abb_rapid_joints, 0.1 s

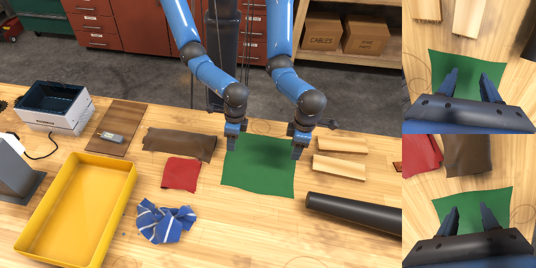R joints -36 37 69 -2 -104 -49, 551 111 968, 6 -1 -100, -99 10 -6, 48. L joints 14 26 91 1 -114 -108, 567 331 977, 5 0 -100, 99 -9 5, 50. Torso joints 739. Camera 1181 131 1799, -61 -13 -78, -16 99 -4
T_ROB_R: MoveAbsJ [-35.6,37.2,69.3,-2.4,-104.1,-49.5], vmax, fine, tool0;
T_ROB_R: g_MoveTo 48.5;
T_ROB_L: MoveAbsJ [13.7,25.5,91.2,0.9,-114.1,-108.5], vmax, fine, tool0;
T_ROB_L: g_MoveTo 50.5;
Set_torso [738.6];

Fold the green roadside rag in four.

T_ROB_R: MoveAbsJ [-34.9,37.7,63.3,-1.2,-99.6,-49.7], vmax, fine, tool0;
T_ROB_R: g_MoveTo 49.0;
T_ROB_L: MoveAbsJ [13.4,25.1,85.5,0.3,-109.0,-108.4], vmax, fine, tool0;
